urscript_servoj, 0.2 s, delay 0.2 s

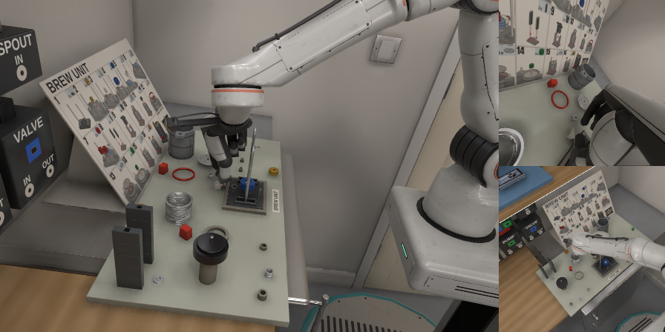R joints -17 25 100 -65 77 79, 619 32 904, -15 -8 -99, 44 -90 0, 9, tips 25 45 155, 25 88 157, 9 62 105, -14 57 94, -30 56 85. Torso joints 478. Base. Camera 497 716 1342, 7 -86 -51, -98 -15 12
servoj([-0.3031, 0.4411, 1.7488, -1.1284, 1.3393, 1.3794])
rq_move(239)
set_thumb([0.025, 0.045, 0.155])
set_index([0.025, 0.088, 0.157])
set_middle([0.009, 0.062, 0.105])
set_ring([-0.014, 0.057, 0.094])
set_little([-0.030, 0.056, 0.085])
set_torso([0.478])
set_base([0.000, 0.000, 0.0000])

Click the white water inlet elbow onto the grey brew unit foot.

servoj([-0.3019, 0.4641, 1.7331, -1.1237, 1.3576, 1.3883])
rq_move(238)
set_thumb([0.025, 0.045, 0.154])
set_base([0.000, 0.000, 0.0001])
